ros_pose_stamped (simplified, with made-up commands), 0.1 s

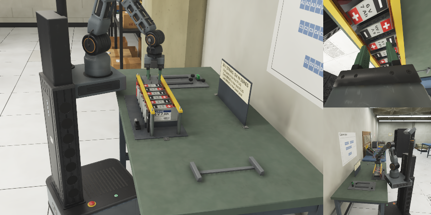R 226 -314 177, 1 2 -100, 84 -54 0, 43. Base. Camera -577 -1650 739, 49 76 -42, 85 -52 4
pose: {position: {x: 0.2262, y: -0.3141, z: 0.1774}, orientation: {x: -0.878, y: -0.479, z: -0.010, w: 0.004}}
gripper: {position: 0.0431}
base: {forward: 0.0000, left: 0.0000, turn_left: 0.000}

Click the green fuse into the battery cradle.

pose: {position: {x: 0.2765, y: -0.2897, z: 0.1772}, orientation: {x: -0.910, y: -0.413, z: -0.022, w: 0.010}}
